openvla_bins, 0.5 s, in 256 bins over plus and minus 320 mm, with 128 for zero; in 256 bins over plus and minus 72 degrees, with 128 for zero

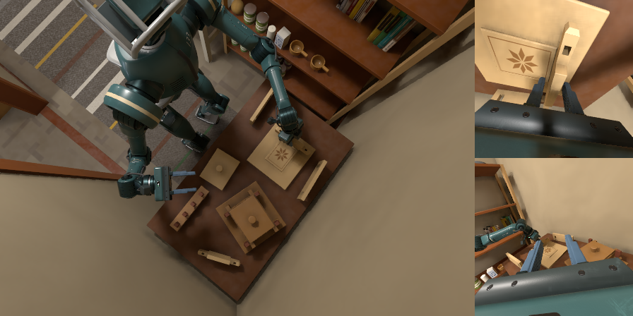R -151 79 829, 99 -7 9, 9 99 -15, 44. L 249 -80 1099, 30 35 89, 61 -78 10, 34. Base. Camera 1152, 0 -13 -99

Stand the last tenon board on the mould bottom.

136 173 149 134 92 140 101 124 112 110 128 128 128 80 128 128 128
